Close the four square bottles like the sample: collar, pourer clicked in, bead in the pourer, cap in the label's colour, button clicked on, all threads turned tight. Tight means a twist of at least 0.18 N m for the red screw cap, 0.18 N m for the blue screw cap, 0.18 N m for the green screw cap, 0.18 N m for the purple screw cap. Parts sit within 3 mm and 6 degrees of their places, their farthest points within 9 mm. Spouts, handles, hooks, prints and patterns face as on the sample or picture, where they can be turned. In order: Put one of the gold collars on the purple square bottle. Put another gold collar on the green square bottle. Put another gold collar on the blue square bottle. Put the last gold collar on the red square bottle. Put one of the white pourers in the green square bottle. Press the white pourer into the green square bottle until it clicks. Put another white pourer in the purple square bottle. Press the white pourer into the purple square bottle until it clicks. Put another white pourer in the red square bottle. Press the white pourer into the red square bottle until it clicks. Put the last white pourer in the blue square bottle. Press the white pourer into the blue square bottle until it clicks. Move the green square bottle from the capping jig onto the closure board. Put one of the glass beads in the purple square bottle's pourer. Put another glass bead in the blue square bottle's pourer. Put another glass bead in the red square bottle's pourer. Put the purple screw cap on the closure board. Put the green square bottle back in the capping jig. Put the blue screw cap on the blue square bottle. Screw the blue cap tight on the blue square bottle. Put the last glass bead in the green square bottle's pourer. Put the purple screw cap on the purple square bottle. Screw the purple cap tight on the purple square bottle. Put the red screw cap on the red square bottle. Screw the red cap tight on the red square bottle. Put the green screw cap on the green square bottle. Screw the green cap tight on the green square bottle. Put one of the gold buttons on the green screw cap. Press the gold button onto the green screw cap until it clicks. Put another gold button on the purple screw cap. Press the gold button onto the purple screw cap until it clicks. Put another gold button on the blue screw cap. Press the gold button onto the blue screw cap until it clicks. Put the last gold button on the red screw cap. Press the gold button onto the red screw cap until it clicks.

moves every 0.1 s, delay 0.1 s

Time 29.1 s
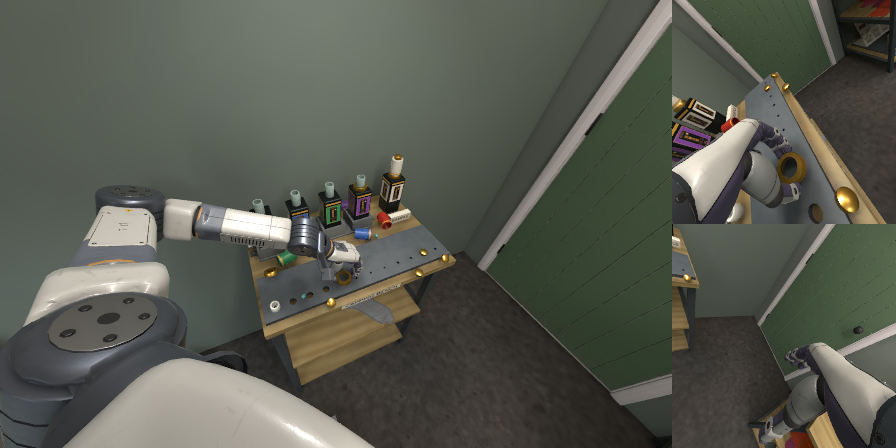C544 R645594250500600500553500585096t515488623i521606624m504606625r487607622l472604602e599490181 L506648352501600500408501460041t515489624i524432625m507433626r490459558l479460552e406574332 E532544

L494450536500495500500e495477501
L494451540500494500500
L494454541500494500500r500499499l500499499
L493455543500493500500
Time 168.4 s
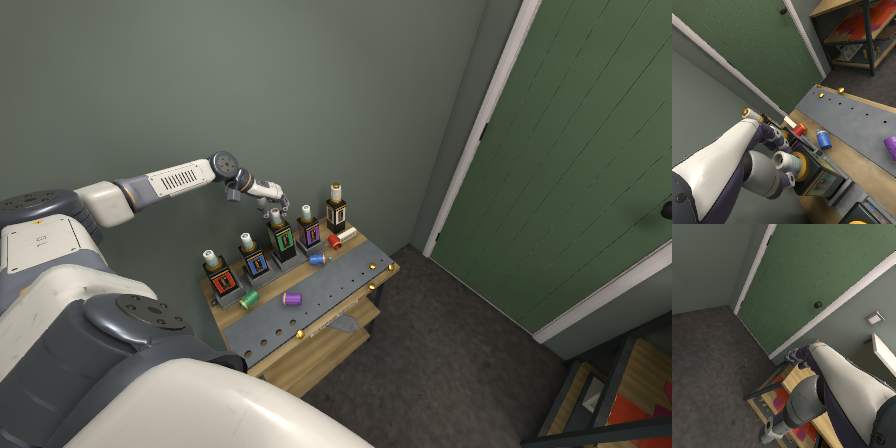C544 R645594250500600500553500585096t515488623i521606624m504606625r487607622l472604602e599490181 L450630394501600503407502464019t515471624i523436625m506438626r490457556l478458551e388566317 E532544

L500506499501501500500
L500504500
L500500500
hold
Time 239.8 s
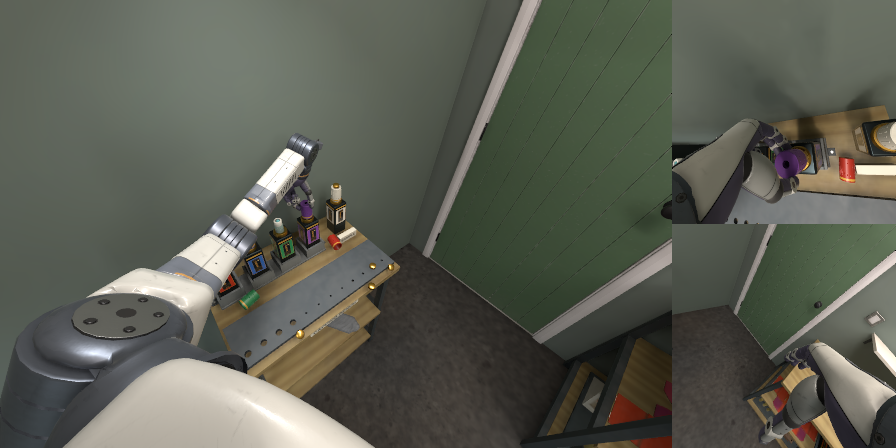C544 R645594250500600500553500585096t515488623i521606624m504606625r487607622l472604602e599490181 L472634412533593483583463458035t515479624i524428626m507429625r490460563l479461557e440598337 E532544

L503501503500552499500t503472492r500500497l500500498
L504501503500556499500t503471491i498516496m500514494r500500497l500500498
L504501502499556500500l500500498
L504501501499556500500r500499497l500499498
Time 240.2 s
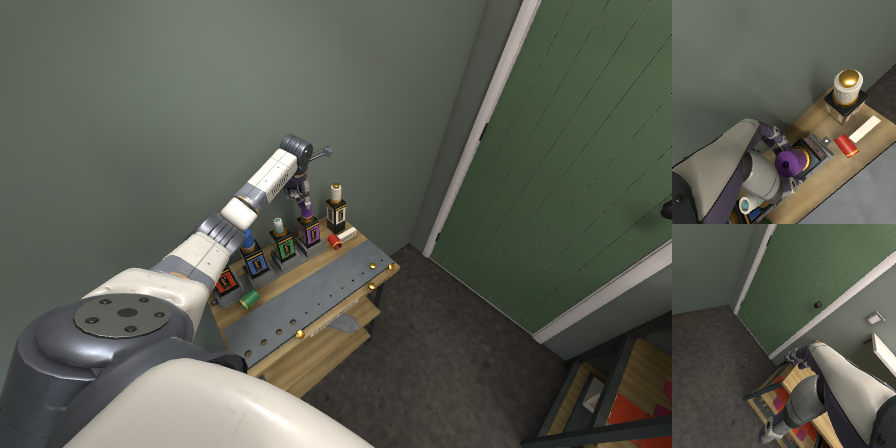C544 R645594250500600500553500585096t515488623i521606624m504606625r487607622l472604602e599490181 L472634412515593466536463415034t515479624i524428626m506430625r490460559l479460554e434596336 E532544

L505501500500557500500
L504501499500557500500
L504501498499556500500r499499499l500499499
L503501498499557500500
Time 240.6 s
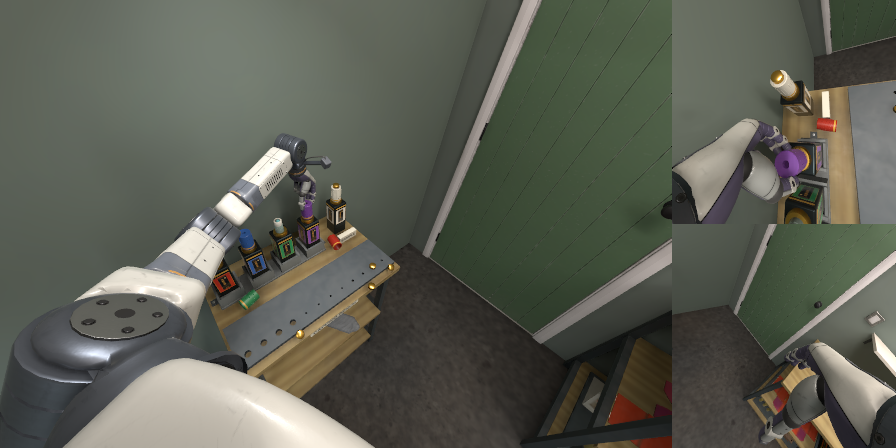C544 R645594250500600500553500585096t515488623i521606624m504606625r487607622l472604602e599490181 L472634413485593466464463414034t515479624i524428626m506430625r491459557l479459552e432593338 E532544

L503501498499557500500
L503501497500557500500r500498499
L502501496500557500500
L500501496500556500500
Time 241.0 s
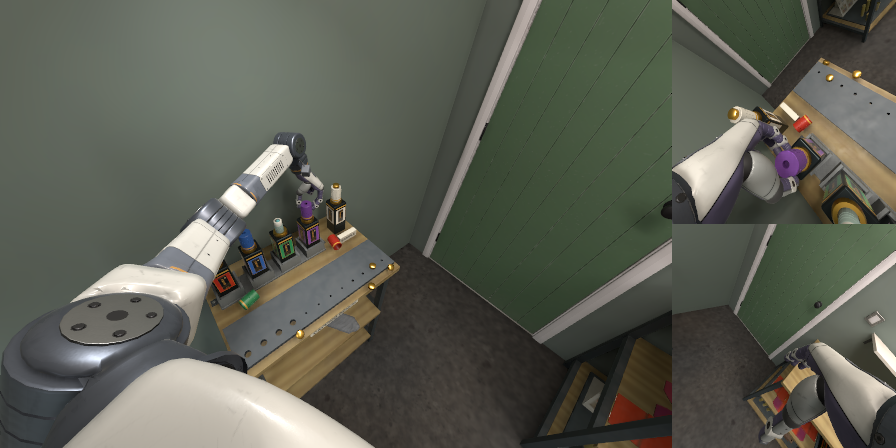C544 R645594250500600500553500585096t515488623i521606624m504606625r487607622l472604602e599490181 L473634412465593487413463468034t515479624i524428626m506430625r490458556l478458551e436589340 E532544

L500501496500557501500
L499501496500557501500
L498501496500557501500
L497501497500557501500
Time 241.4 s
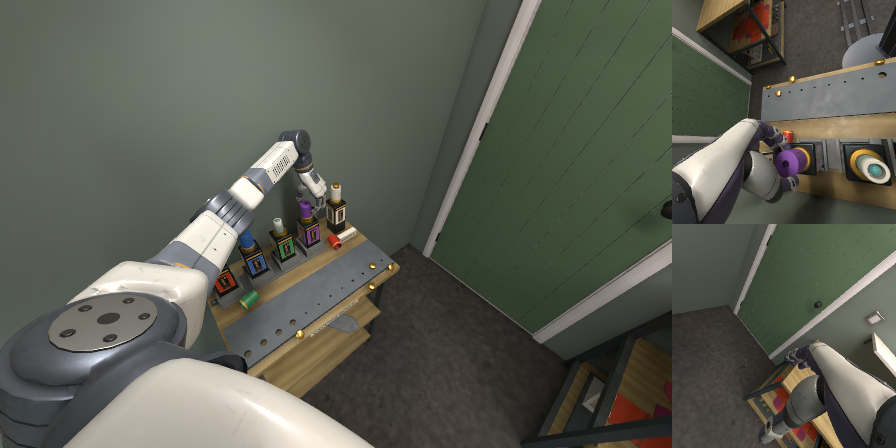C544 R645594250500600500553500585096t515488623i521606624m504606625r487607622l472604602e599490181 L474634412467593517416463540034t515478624i524428626m506430625r490457556l478458551e441585343 E532544

L496501497500556501500
L496501498500557501500
L495501499500555501500e497493502
L496501500500549500500
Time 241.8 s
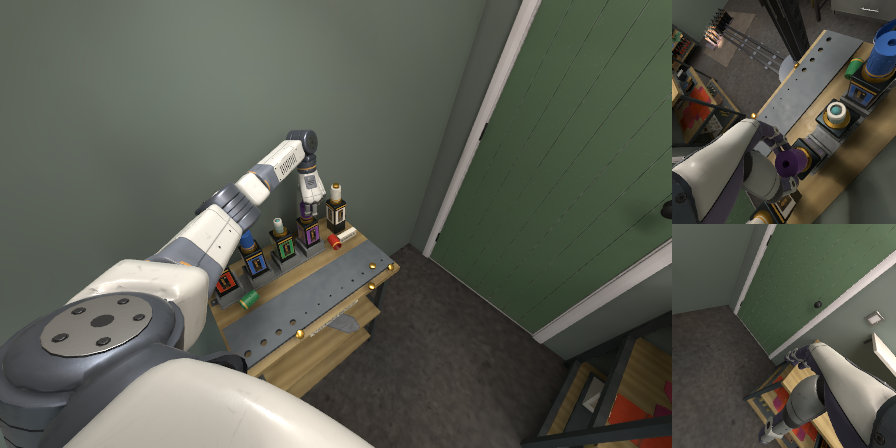C544 R645594250500600500553500585096t515488623i521606624m504606625r487607622l472604602e599490181 L473634411489593536472463588034t515478624i524428626m506430625r490457556l478458551e443582345 E532544

L496501501500539500500
L498501501501523500500
hold
hold
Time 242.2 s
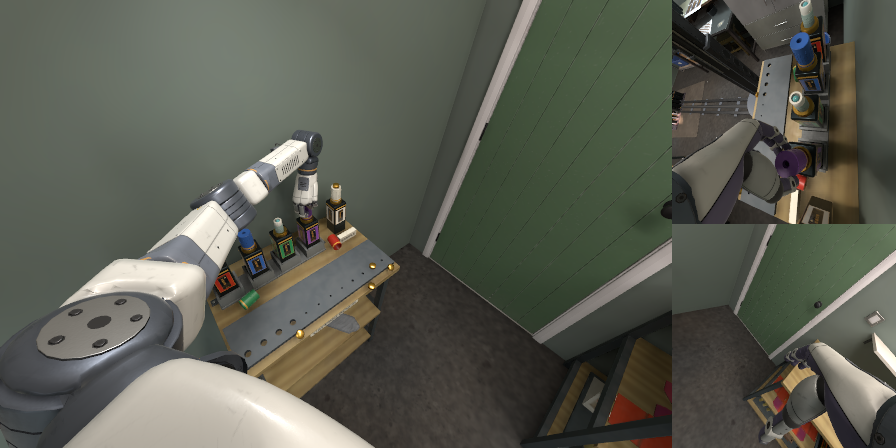C544 R645594250500600500553500585096t515488623i521606624m504606625r487607622l472604602e599490181 L473634411509593536523463590034t515478624i524428626m506430625r490457556l478458551e441581345 E532544

hold
L500501501500499500500t501485497i499508498m500507498
L500501501500498500500t501500500i500501500m500501500
L500501501501494500500t500502500i500498500m500498500
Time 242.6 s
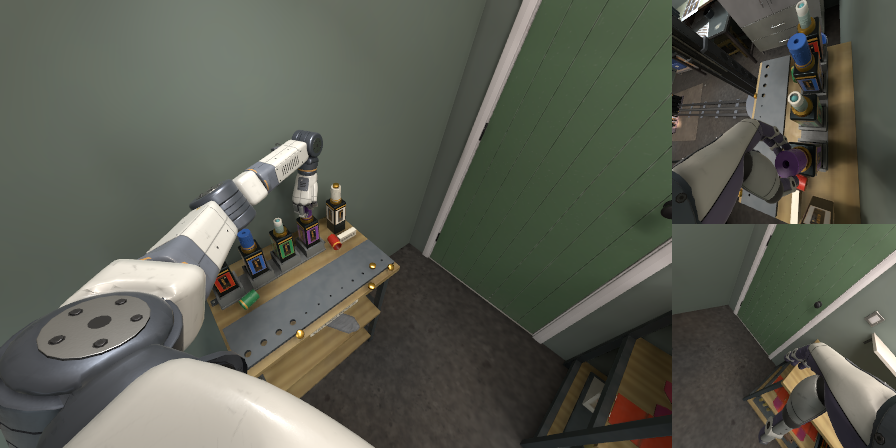C544 R645594250500600500553500585096t515488623i521606624m504606625r487607622l472604602e599490181 L473634411509593536523463590035t515479624i524428626m506430625r490457556l478458551e442581345 E532544

L500500501501489500500t500503500i500496500m500495500
L501500501500478500500t500505500i500493500m500492500r500501502l500501501
L502500501500468500500m500493500r500504504l500500503
L504500501500457500500t500502500i500498500m500497500r500501505l500501504
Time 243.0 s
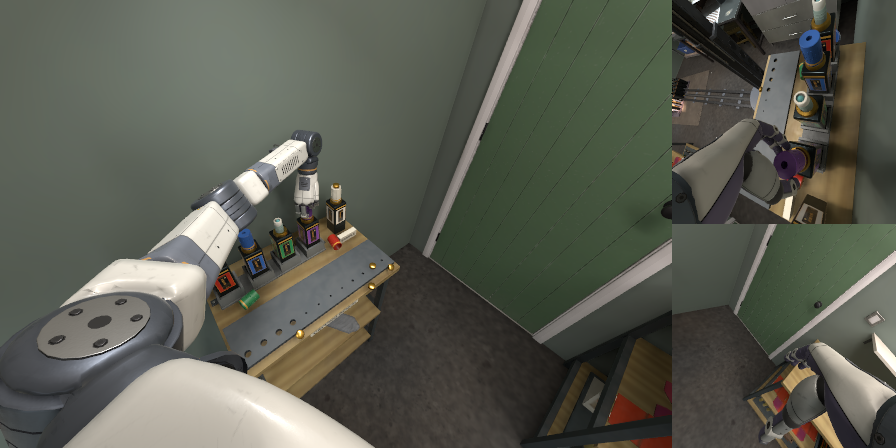C544 R645594250500600500553500585096t515488623i521606624m504606625r487607622l472604602e599490181 L473634411503593537508463592044t515483624i524424626m506425625r490457556l478458551e443581345 E532544

L504500502501449500500r500501503l501503504
L504500502501446500500r500499504l501502505
L502500503500444500500
L501500504500444499500i500501500r500499503
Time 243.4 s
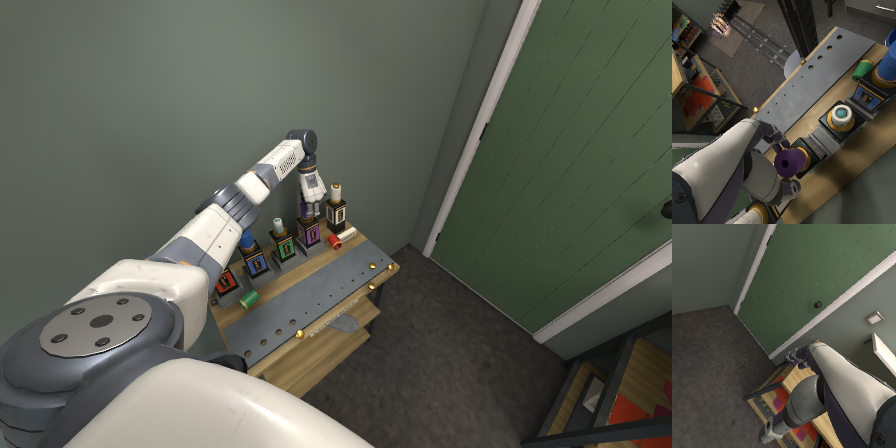C544 R645594250500600500553500585096t515488623i521606624m504606625r487607622l472604602e599490181 L473634412478593531448462576048t515485624i524421626m506422625r490459562l479461557e443583344 E532544

L501500504500444500500r500500502l500500501
L500501504500444500500l500500501e485508494
L500500503500444500500r500501501
L498500503501444500500r500501501
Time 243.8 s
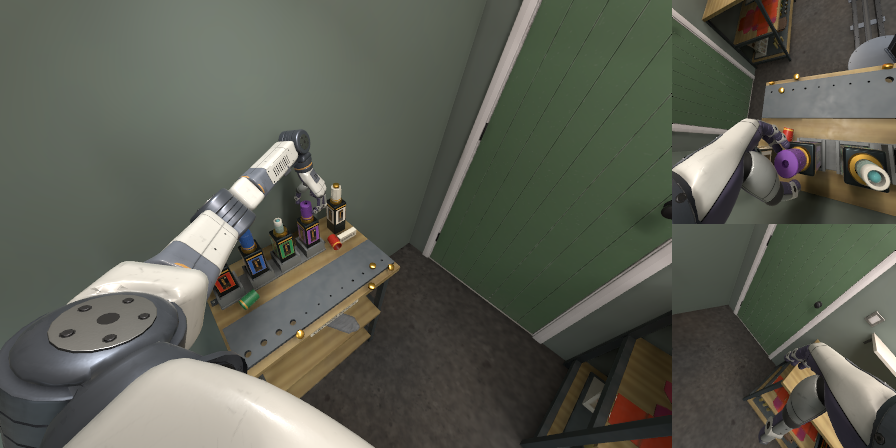C544 R645594250500600500553500585096t515488623i521606624m504606625r487607622l472604602e599490181 L473634412463593506409462516048t515485624i524422626m506422625r490459565l478461559e440586343 E532544

L498500503501444500500
L497500503500444500500
L497500503500444500500
L497500502500443500500
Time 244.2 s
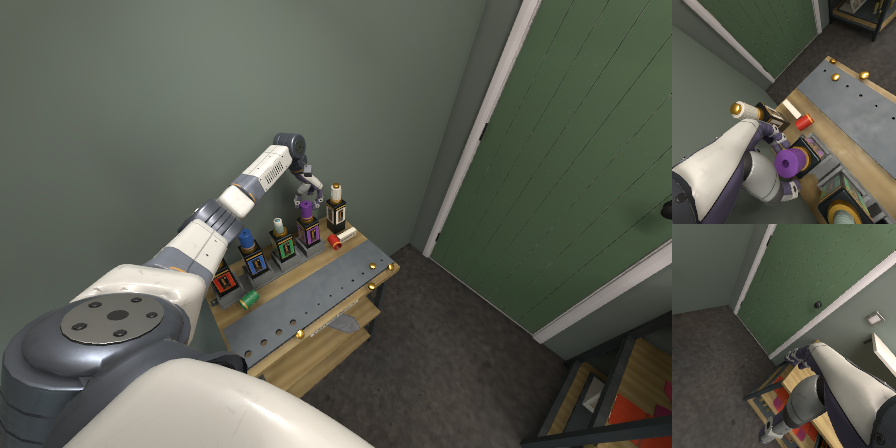C544 R645594250500600500553500585096t515488623i521606624m504606625r487607622l472604602e599490181 L473634413469593478425462446048t515485624i524422626m506422625r490460566l478461559e434590339 E532544

L497500501500444500500
L497500500500444500500
L497501499500444500500
L497500498500444500500
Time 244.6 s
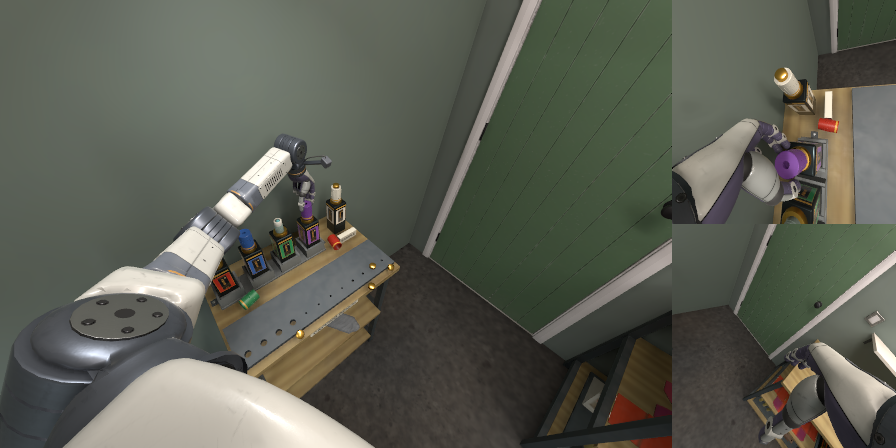C544 R645594250500600500553500585096t515488623i521606624m504606625r487607622l472604602e599490181 L472634412494593463487462408048t515485624i524422626m506422625r490460566l478461559e432594337 E532544

L497500498500444500500
L497500498500444500500e511504501
L498500497500445500500
L499500497500452500500
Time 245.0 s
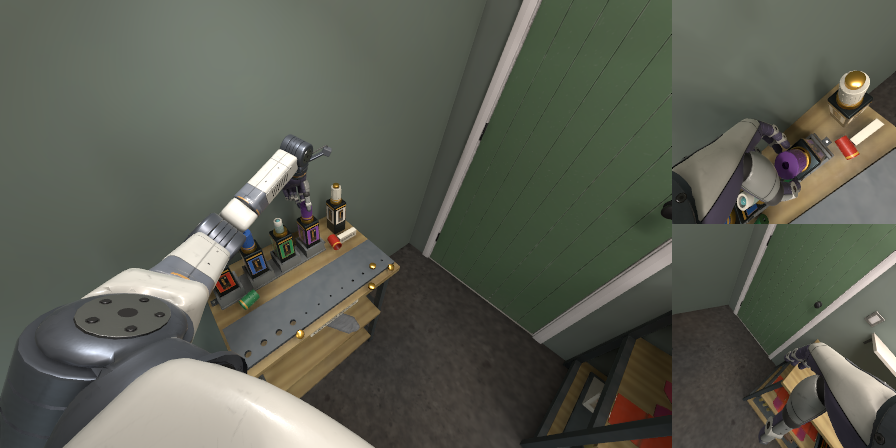C544 R645594250500600500553500585096t515488623i521606624m504606625r487607622l472604602e599490181 L472634412523593470557462427048t515485624i524422626m506422625r490460566l478461559e435597336 E532544

L500500497500462500500
L500500499500478500500
L500500500499491500500
hold
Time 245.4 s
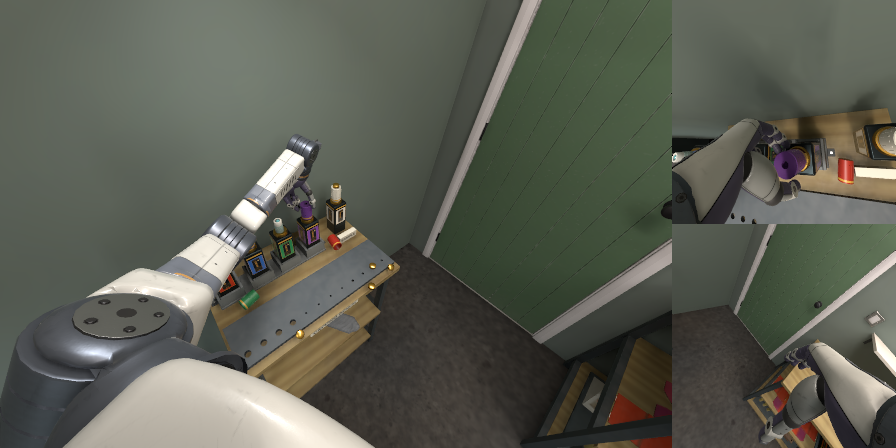C544 R645594250500600500553500585096t515488623i521606624m504606625r487607622l472604602e599490181 L472634412535593487587462467048t515485624i524422626m506422625r490460566l478461559e440598337 E532544

hold
hold
L500500500500501500500t500495500i500506500m500505500
L500500500501502500500
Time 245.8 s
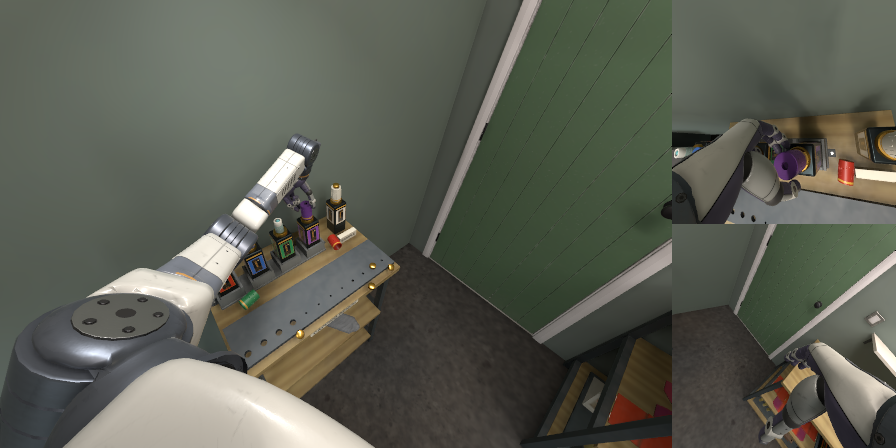C544 R645594250500600500553500585096t515488623i521606624m504606625r487607622l472604602e599490181 L472634412535593487587462469047t515485624i524422626m506422625r490460566l478461559e441598337 E532544

Lt500495500i500506500m500505500
L500501500500502500500t500501500i500506500m500505500
Li500501500m500505500
L500500500500502500500m500505500
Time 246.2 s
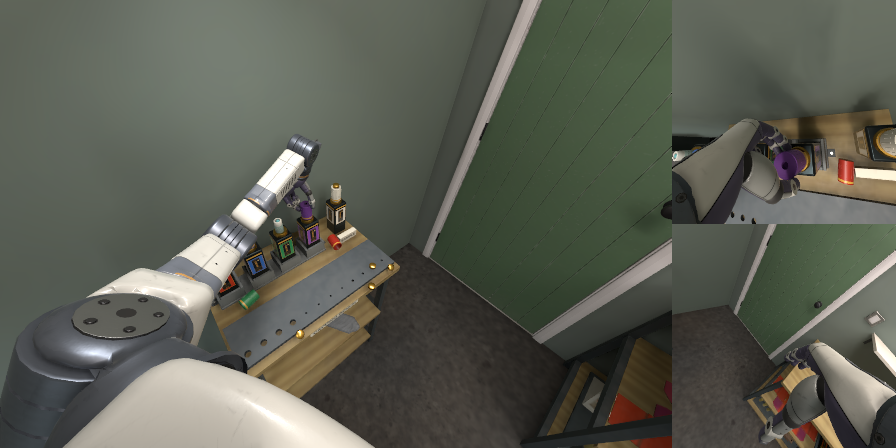C544 R645594250500600500553500585096t515488623i521606624m504606625r487607622l472604602e599490181 L472634412535593487586462466039t515483625i524429626m506429625r490460566l478461559e440598337 E532544

L500500500500502500500t501492499i499505499m500501499
L501500500500504500500t502480496i499511497m500506497r500500498l501500498
L501500501500516500500t502476495i498513497m500509497r500500497
L501500502500530500500m500510497r500500497l501500497
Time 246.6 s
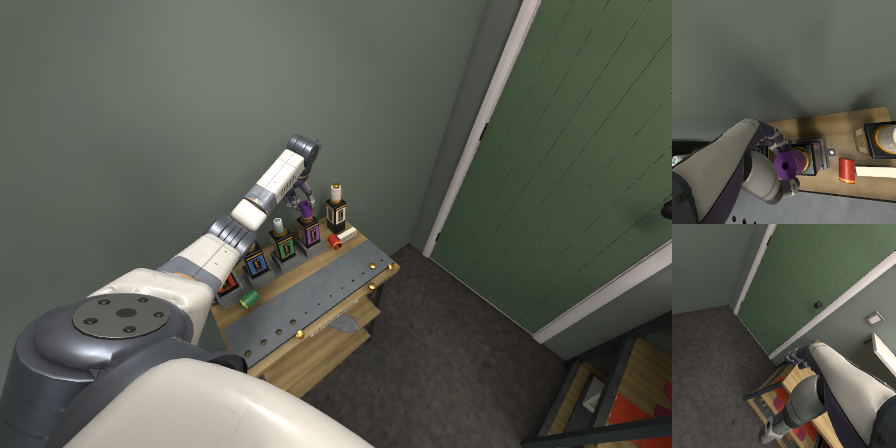C544 R645594250500600500553500585096t515488623i521606624m504606625r487607622l472604602e599490181 L472634412534593485584463462036t515481624i524430625m506429625r490460564l479461558e440598337 E532544

L501500503500543500500t501476494i498514497m500512496r500500497
L502500503500552500500t502473493i498515496m500513495r500500497l501500498
L503500503500556499500t502470491i498517495m500514494r500500497l500500498
L503500502499556499500r500500497l500500498
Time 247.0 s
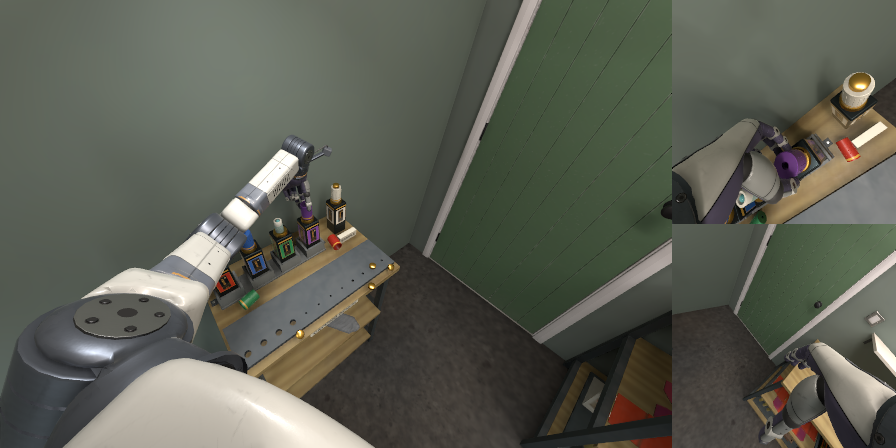C544 R645594250500600500553500585096t515488623i521606624m504606625r487607622l472604602e599490181 L472634412517593468545463419035t515480624i524430625m506430625r490460561l479461555e435596336 E532544

L504500501499556500500l500500498
L504500500500557500500r500499497l500499498
L504500499500557499500
L503500499499557499500
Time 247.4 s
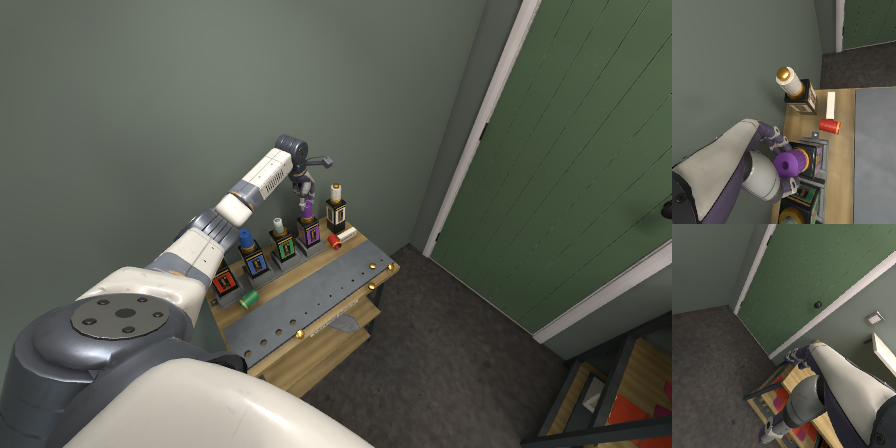C544 R645594250500600500553500585096t515488623i521606624m504606625r487607622l472604602e599490181 L472634413488593465472463411035t515480624i524430625m506429625r491459558l479460553e432594337 E532544

L503500498499556500500r499499499l500499499
L503500497499556500500
L502500497499557500500
L502500496499557500500r500498499l500499499
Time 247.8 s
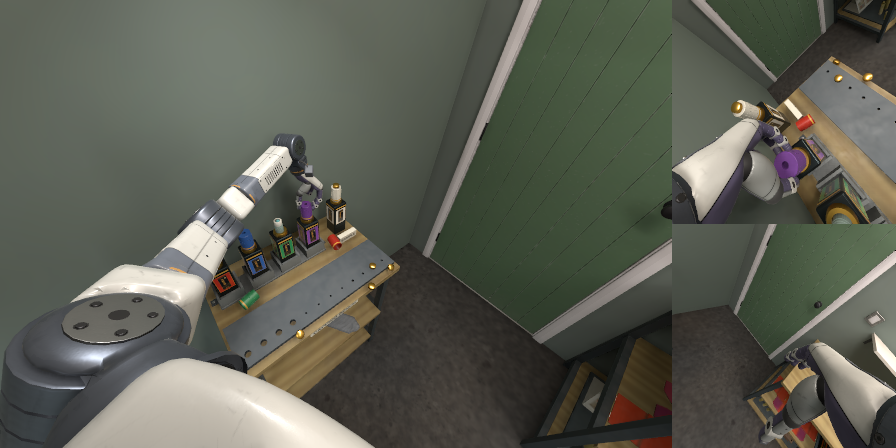C544 R645594250500600500553500585096t515488623i521606624m504606625r487607622l472604602e599490181 L473635412467593483417463458035t515480624i524430625m506429625r490458556l478459552e434590339 E532544

L501500496500557501500
L500500496500557501500
L499500496500557501500
L498500497500558501500
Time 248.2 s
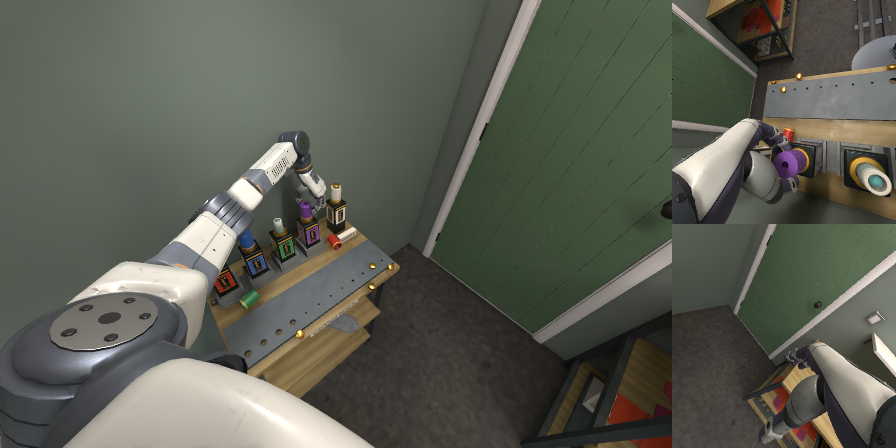C544 R645594250500600500553500585096t515488623i521606624m504606625r487607622l472604602e599490181 L473635412465593513413463532035t515480624i524430625m506429625r490457556l478458551e440586343 E532544

L497500497500557501500
L497500497500557501500
L496500498501556500500
L496500499501556500500e496493502
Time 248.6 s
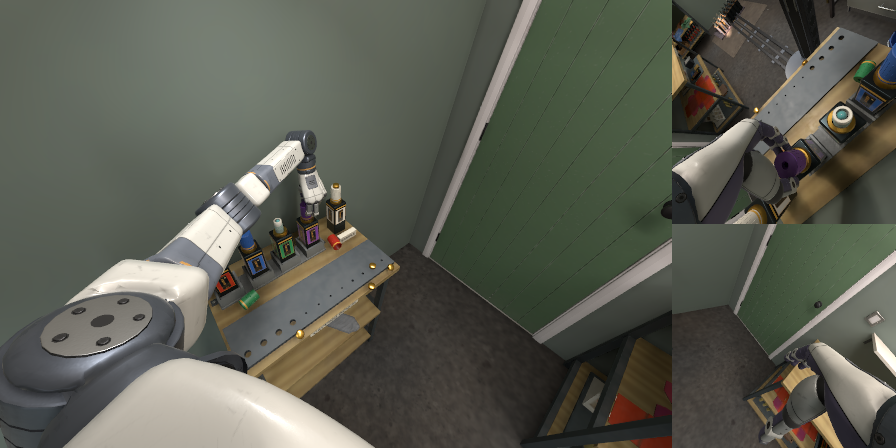C544 R645594250500600500553500585096t515488623i521606624m504606625r487607622l472604602e599490181 L473635411485593534463463585035t515480624i524430625m506429625r490457556l478458551e444583344 E532544

L496500500501549501500
L497500500501539501500
L499500501501523500500
hold
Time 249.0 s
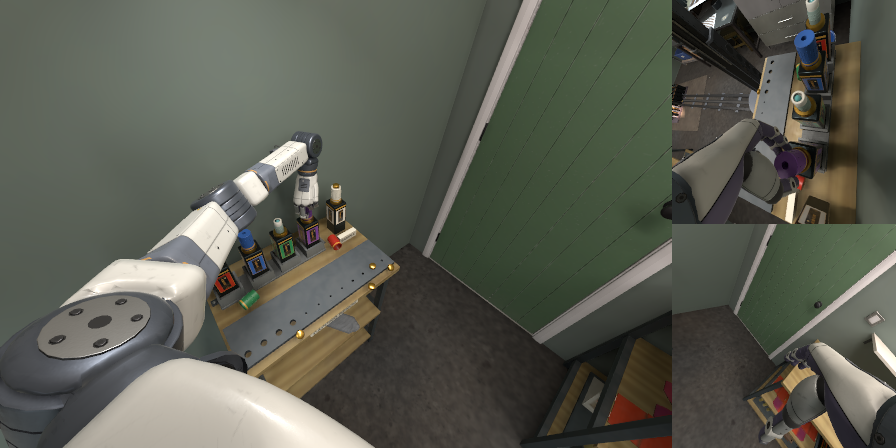C544 R645594250500600500553500585096t515488623i521606624m504606625r487607622l472604602e599490181 L473635411509593536521463590035t515480624i524430625m506429625r490457556l478458551e442581345 E532544

L500500501
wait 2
L500500501501499500500t501485497i499508498m500508498
L500500501501498500500t501500500i500501500m500501500
L501500501501494500500t500502500i500498500m500498500
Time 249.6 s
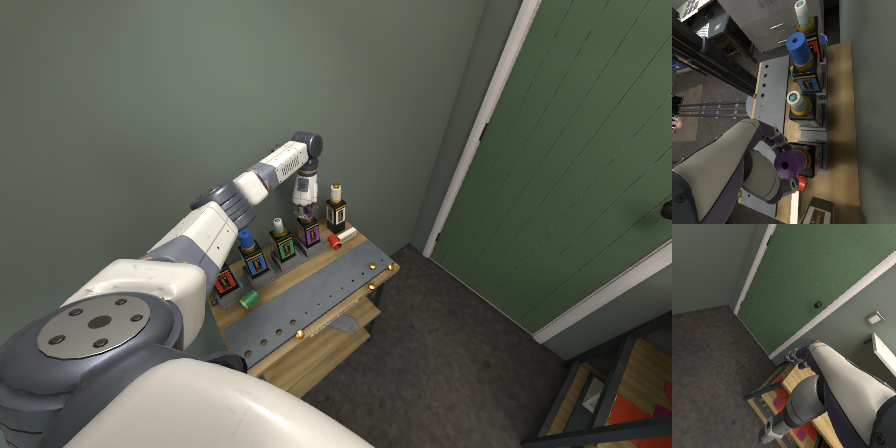C544 R645594250500600500553500585096t515488623i521606624m504606625r487607622l472604602e599490181 L473635411510593536524463590035t515480624i524430625m506429625r490457556l478458551e442581345 E532544

L501500500501488500500t500504500i500496500m500496500
L502500500500478500500t500505500i499493500m500493500r500501502l500501501
L503501501500467500500i499494500m500495500r500504504l501503503
L504500502500456500500t500501500i499497500r500501505l500501504
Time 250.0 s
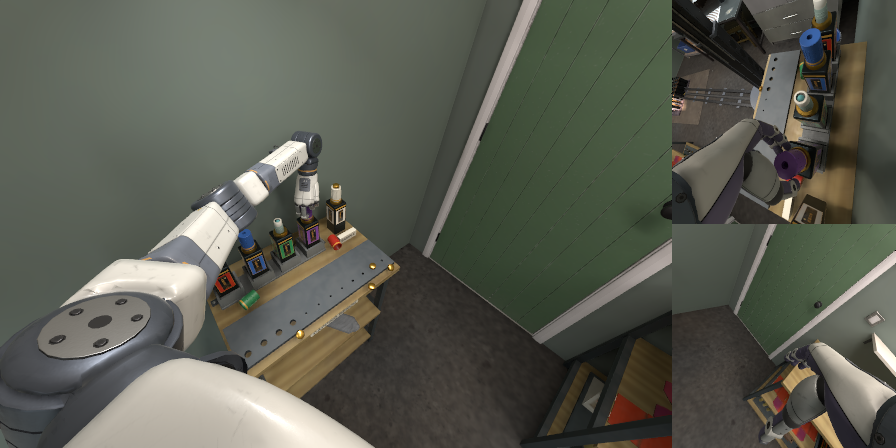C544 R645594250500600500553500585096t515488623i521606624m504606625r487607622l472604602e599490181 L473635411503593537507463593044t515484624i524425626m506424625r490457556l478458551e442581345 E532544

L504500502500447500500r500501503l500501503
L503500502500443500500r500499504l500499504
L501501503500442500500t500499500l501501504
L500500504501442500500r500499503l501501504
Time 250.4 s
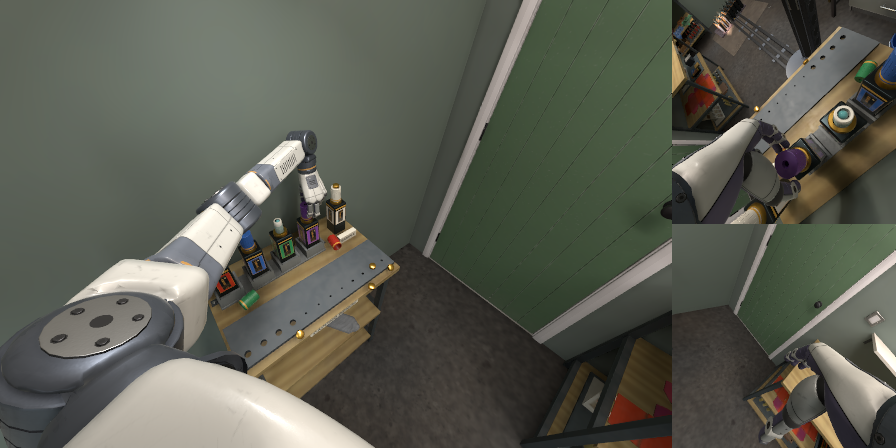C544 R645594250500600500553500585096t515488623i521606624m504606625r487607622l472604602e599490181 L473635412478593530445463575048t515485624i523421626m506422625r490459561l478460556e444583344 E532544

L500500504501442500500r500500502
L500500504500441500500e483509493
L500500503500441500500r500501501
L499500503500442500500r500501501
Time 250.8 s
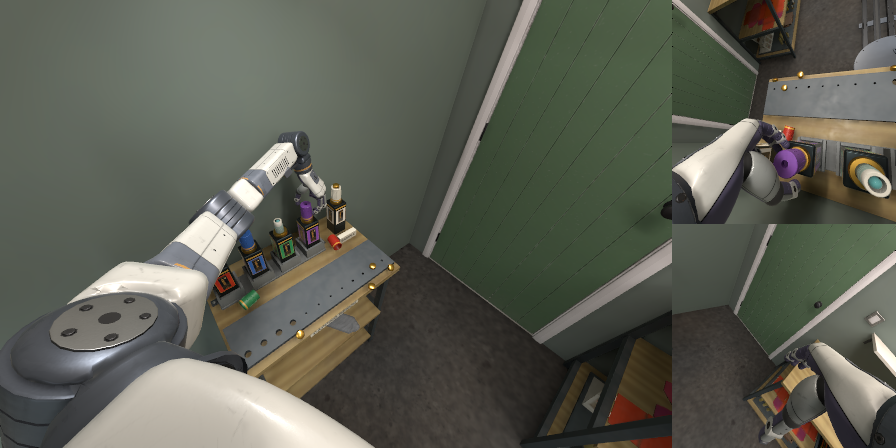C544 R645594250500600500553500585096t515488623i521606624m504606625r487607622l472604602e599490181 L473635412463593504408462510048t515485624i523421626m506422625r490459565l479461559e439586342 E532544

L498500503500442500500
L497500503500441500500
L497500502500441500500
L497500501501442500500
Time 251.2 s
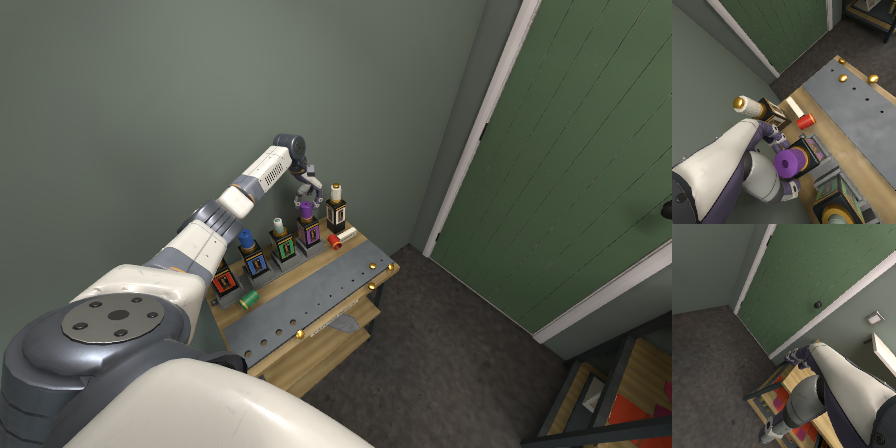C544 R645594250500600500553500585096t515488623i521606624m504606625r487607622l472604602e599490181 L473635413472593474431462438048t515485624i523421626m506422625r490459566l479461560e433590339 E532544

L496500501500444500500
L496500500500450500500
L498500499500460500500
L499500499500476500500
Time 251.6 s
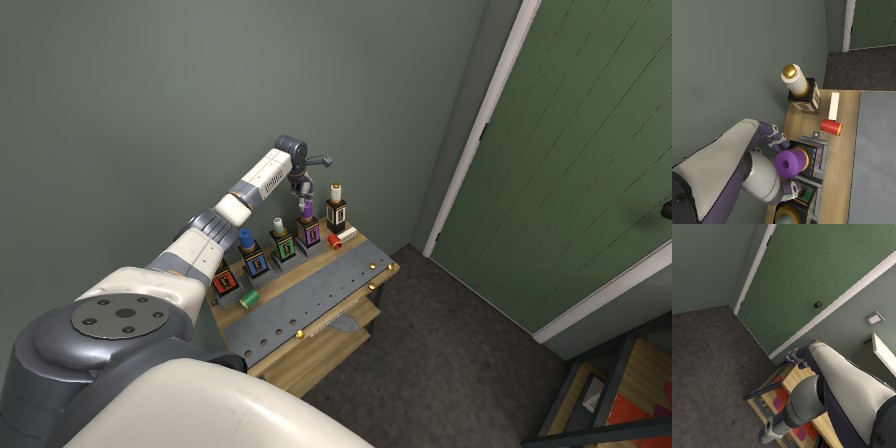C544 R645594250500600500553500585096t515488623i521606624m504606625r487607622l472604602e599490181 L472635412498593463495462407048t515485624i523421626m506422625r490459566l479461560e431594337 E532544

L500500500
hold
hold
L501500500500501500500t500495500i500505500m500505500
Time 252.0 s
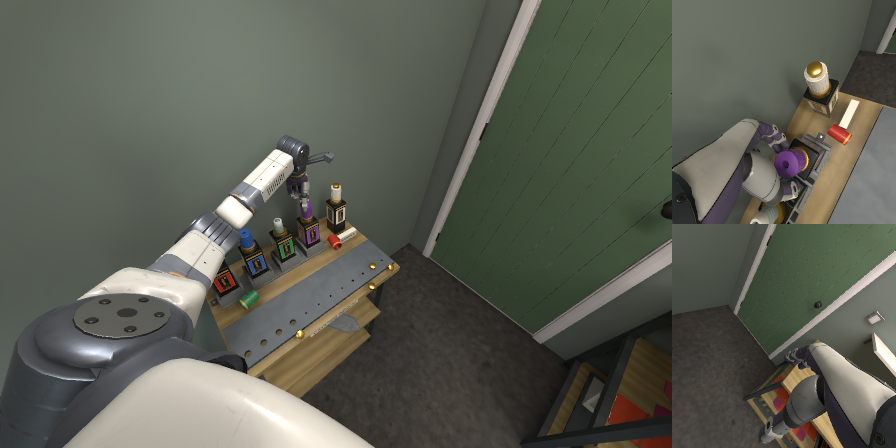C544 R645594250500600500553500585096t515488623i521606624m504606625r487607622l472604602e599490181 L472635412506593463515463409048t515485624i523421626m506422625r490459566l479461560e432595336 E532544

L501500500500502500500
Lt500495500i500505500m500505500
L500501500500502500500t500496500i500506500m500505500
Lt500501500i500503500m500505500
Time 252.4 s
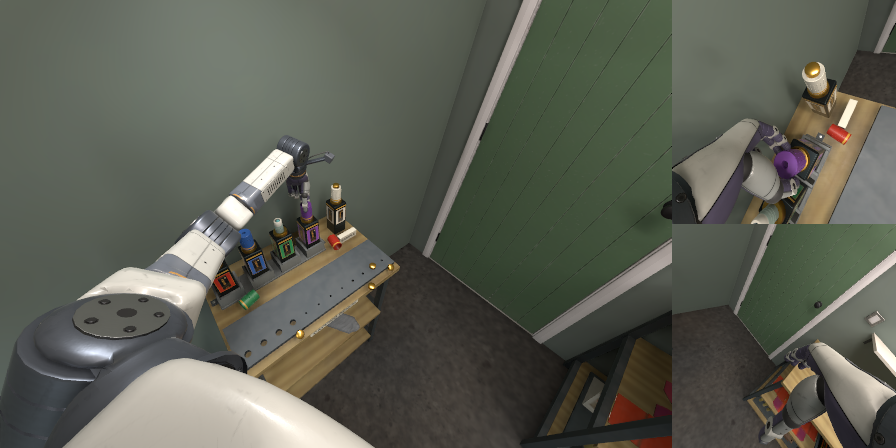C544 R645594250500600500553500585096t515488623i521606624m504606625r487607622l472604602e599490181 L472635412505593463513463408039t515480624i524426626m506427625r490459566l479461560e432595337 E532544

L500500500500502500500t501494499i500503499m500502499
L500500500t502482496i499508498m500506498r500500498l500499498
L500500500500504500500t502470492i499513497m500511496r500500497l501500497
L501500500500516500500t502469490i498515496m499513495r500500497l501500497
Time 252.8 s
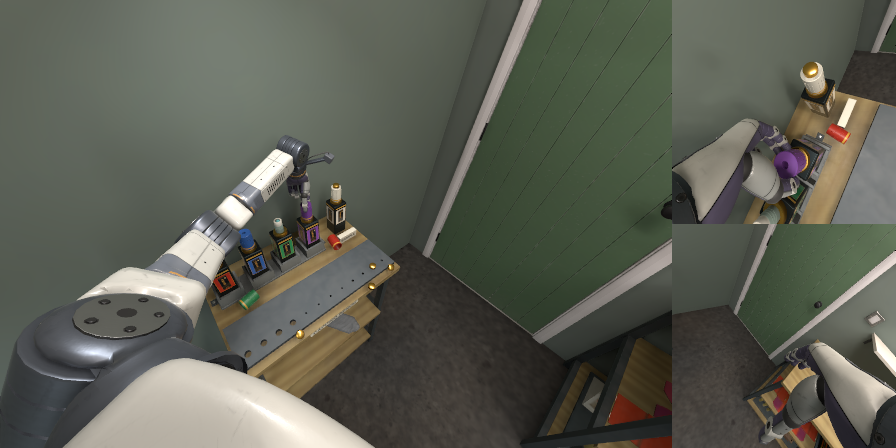C544 R645594250500600500553500585096t515488623i521606624m504606625r487607622l472604602e599490181 L472635412505593463511463408036t515479624i524428625m506429625r490459564l479461558e432595336 E532544

L502500500500530500500i498516496m499515495r500500497l501499497
L503501500500543500500r500500497l501500498
L503501500499552500500r500500497l500500498
L504501499499555500500r500500497l500500498
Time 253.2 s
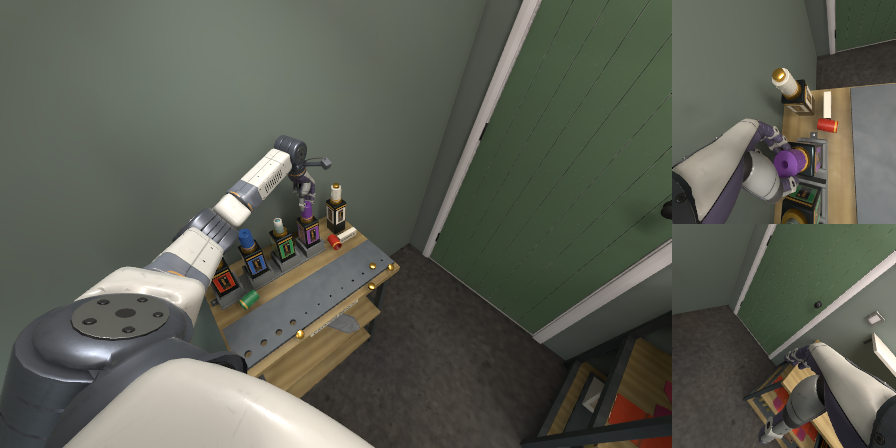C544 R645594250500600500553500585096t515488623i521606624m504606625r487607622l472604602e599490181 L472635412487593466468463413034t515478624i523428625m506428625r490460561l479460555e431593337 E532544

L504501499500556500500
L503501498500549500500r500499498l500499498
L502501498499541501500
L501501498499533501500
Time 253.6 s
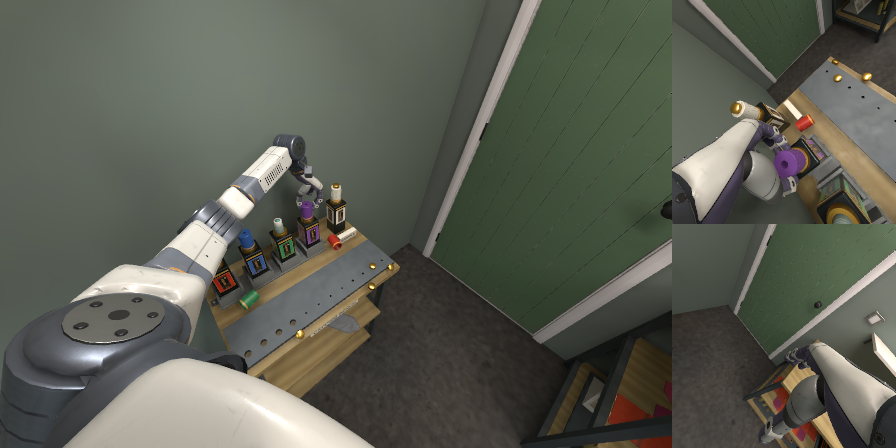C544 R645594250500600500553500585096t515488623i521606624m504606625r487607622l472604602e599490181 L473635413467593483418463457034t515478624i523428625m506429625r490459558l479460552e434590340 E532544

L500501498500528501500r499499499l500499499
L500501498500526500500
L500501498500526500500
L500501499499525501500r500499499
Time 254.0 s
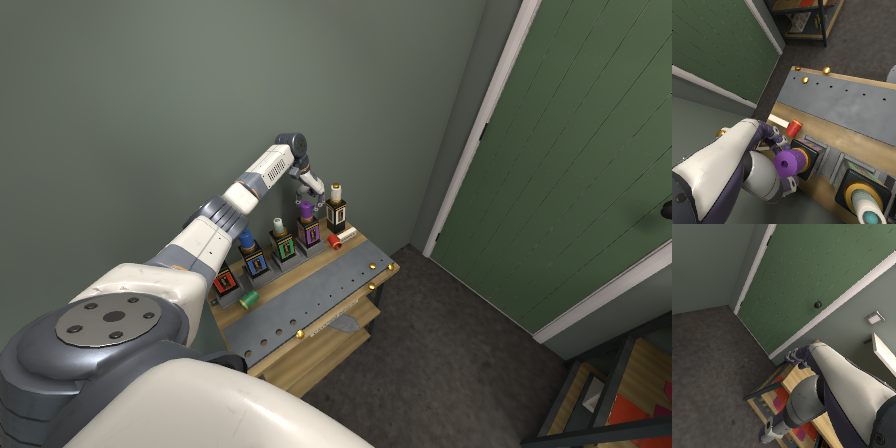C544 R645594250500600500553500585096t515488623i521606624m504606625r487607622l472604602e599490181 L473635412464593498407464493034t515478624i523428625m506429625r490458557l478459551e437588341 E532544

L501501499500525501500
L501500498500525501500
L500501498500525501500
L499501499500525501500
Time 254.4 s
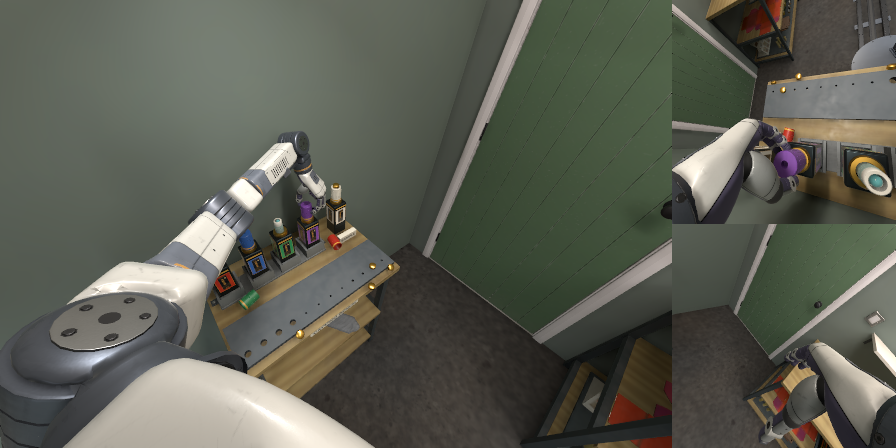C544 R645594250500600500553500585096t515488623i521606624m504606625r487607622l472604602e599490181 L473635412465593511411463527034t515478624i523428625m506429625r490457556l478458551e439586342 E532544

L499500499500525501500
L500500499500525501500
L499500498500525501500
L499500498500525501500
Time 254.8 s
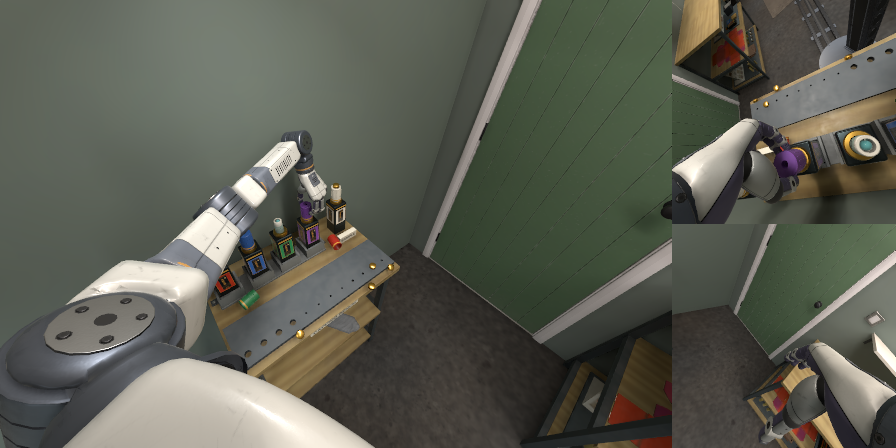C544 R645594250500600500553500585096t515488623i521606624m504606625r487607622l472604602e599490181 L473635412471593522426463556034t516478624i523428625m505429625r490457556l478458551e442584344 E532544

L499500499500525501500
L499500499500519501500t498470491
L500500500500491500500
hold
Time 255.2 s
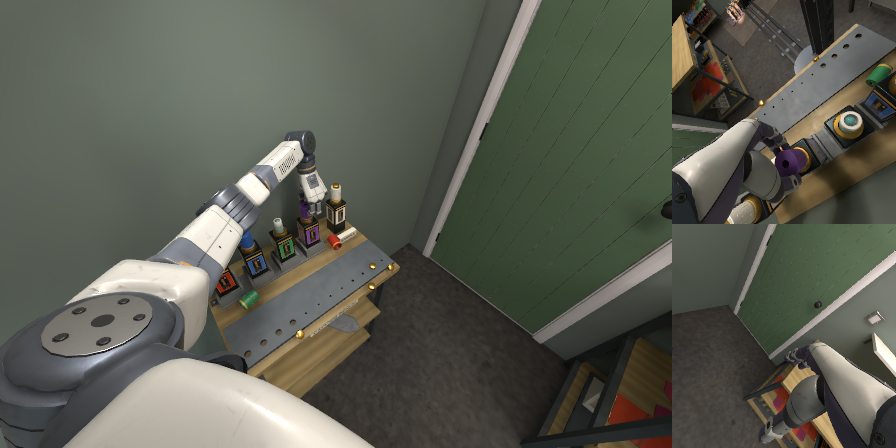C544 R645594250500600500553500585096t515488623i521606624m504606625r487607622l472604602e599490181 L473635412478593529444463574034t519478624i523428625m505430625r490457556l478458551e444583344 E532544

Lt496470490
hold
hold
L500500500501503501500
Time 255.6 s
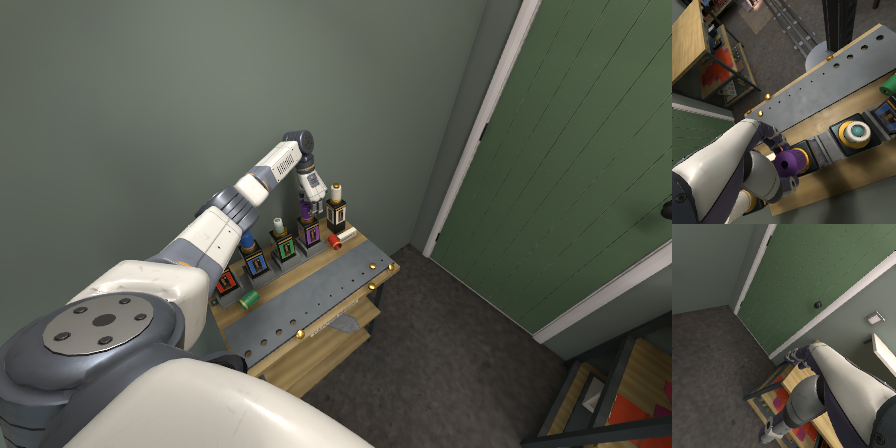C544 R645594250500600500553500585096t515488623i521606624m504606625r487607622l472604602e599490181 L474635412475593526434464566034t515478624i523429625m505429625r490457556l478458551e443584344 E532544

L500500500501506501500
L499500500500508501500
L500500500500508501500
L500500500500499500500
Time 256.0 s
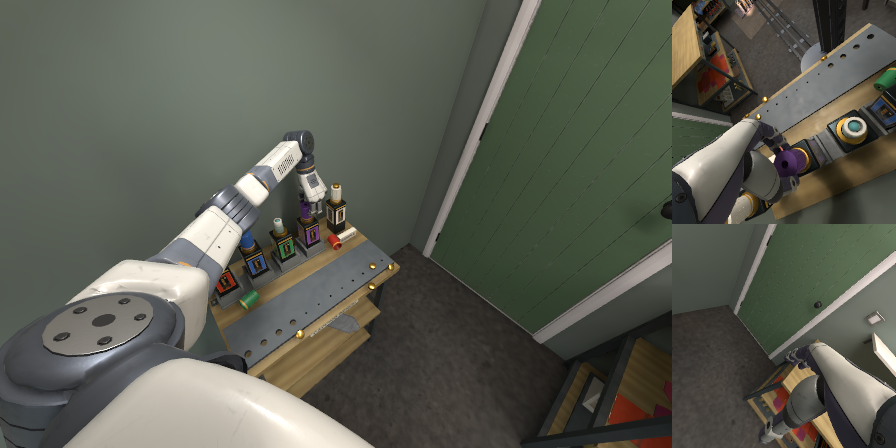C544 R645594250500600500553500585096t515488623i521606624m504606625r487607622l472604602e599490181 L473635412477593528439464571034t516478624i523428625m505430625r490457556l478458551e443583344 E532544

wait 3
Lt497470490m501514494
Lt497474492i499513497m501512495
Lt498489498i500506499m500505498
L500499500t500501500i500499500m500499500
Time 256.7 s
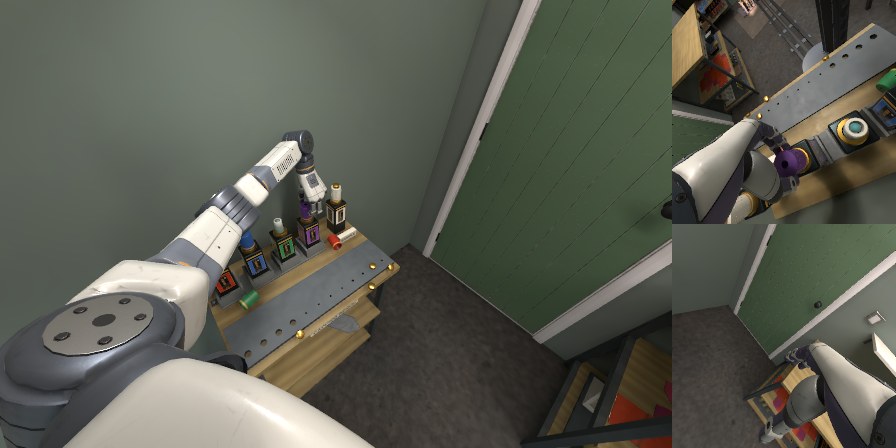C544 R645594250500600500553500585096t515488623i521606624m504606625r487607622l472604602e599490181 L473635412477593527437464569034t516478624i523428625m505430625r490457556l478458551e443584344 E532544

L500498500t500503500i500497500m499497500
L500497500t500504500i500496500m500495500
L501489500t499512500i500488500m500488500r500500503l500501501
L501478500t499510500i500491500m501490500r500501504l500502505
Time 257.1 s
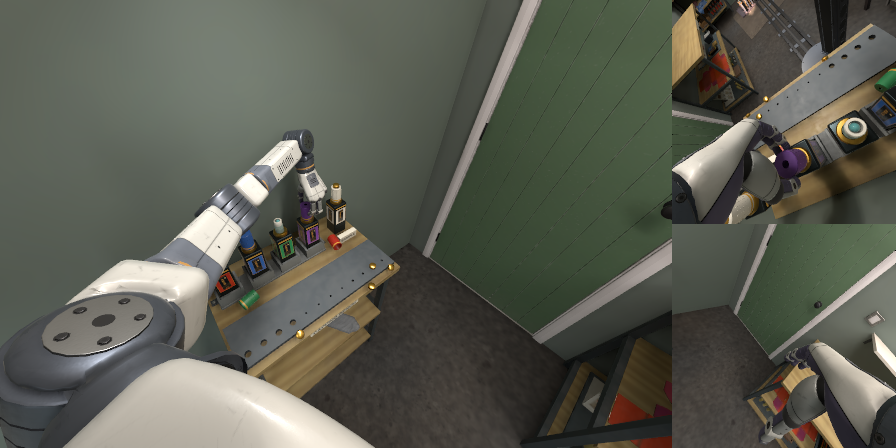C544 R645594250500600500553500585096t515488623i521606624m504606625r487607622l472604602e599490181 L473634412476593527438464569043t516483624i523424626m505425625r490457556l478459551e443583344 E532544

L515473500502495498500t499506500r500503504l500501504
L532476500505488496500r500502505
L545498499507481494500t500499500r500501505l501500502
L547523500509476492500r500499503
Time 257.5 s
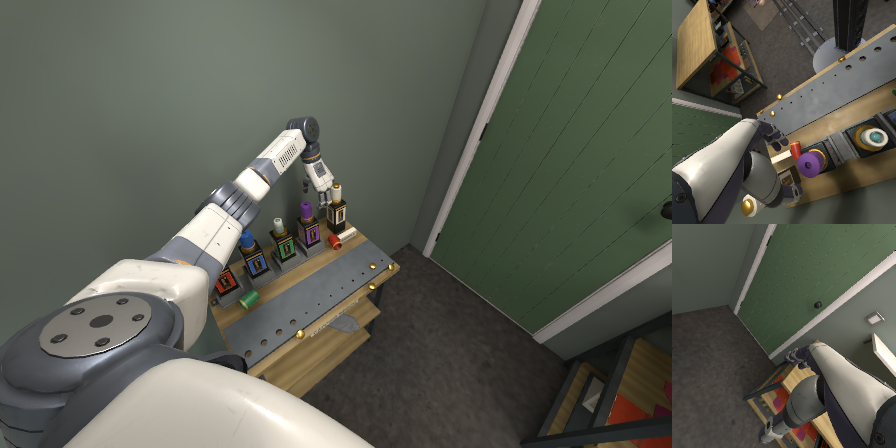C544 R645594250500600500553500585096t515488623i521606624m504606625r487607622l472604602e599490181 L482624412477593529429463560059t515491624i523416626m506417625r490460562l478460556e444582345 E532544

L540544500510473490500i501500500r500500502l500500502
L530554500511471489500r500500502l500500502
L521561500511470489500
L515562499511471489500
